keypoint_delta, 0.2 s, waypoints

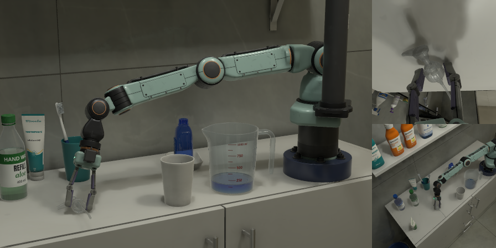R -230 453 1242, -16 89 -43, 94 28 22, 32. Camera 477, 0 23 97, 100 1 0

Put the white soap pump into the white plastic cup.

R505480502495495497485497495
